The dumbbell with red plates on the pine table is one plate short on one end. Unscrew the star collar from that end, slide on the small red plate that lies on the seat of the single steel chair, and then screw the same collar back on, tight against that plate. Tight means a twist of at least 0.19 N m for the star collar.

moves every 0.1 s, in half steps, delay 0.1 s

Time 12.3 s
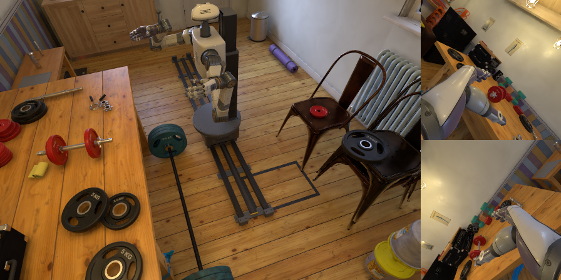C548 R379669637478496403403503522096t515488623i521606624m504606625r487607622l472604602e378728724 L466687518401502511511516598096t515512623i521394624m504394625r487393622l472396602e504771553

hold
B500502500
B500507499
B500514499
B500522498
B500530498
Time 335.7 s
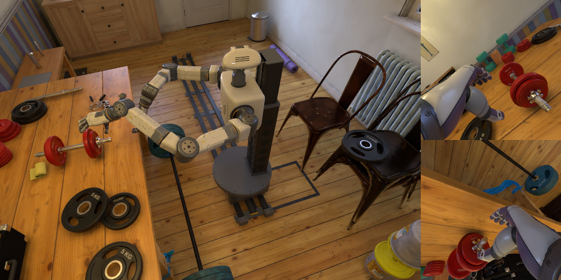C548 R378726494408530476536590474084t515498624i521596626m504596625r487597622l472596607e428707585 L357694450455589499589545507084t515503624i521404625m504404625r487404622l473405607e466700418

done
